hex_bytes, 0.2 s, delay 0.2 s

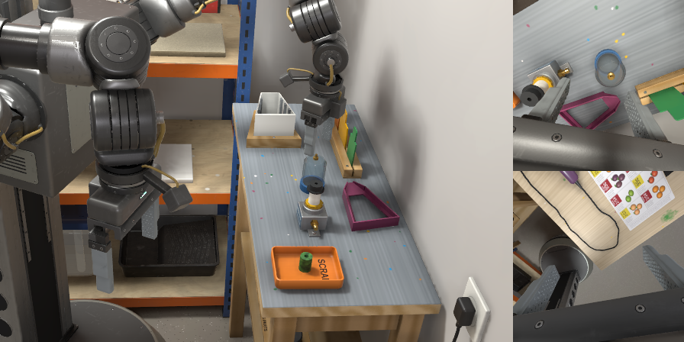R -128 634 733, 0 100 0, -35 0 -94, 110. L 187 791 1316, 0 100 0, 52 0 85, 72. Base. Camera 926, 4 55 83, 100 -7 0

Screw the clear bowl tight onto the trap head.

8008008008008008000007FF8228577E87F63F0580800800800
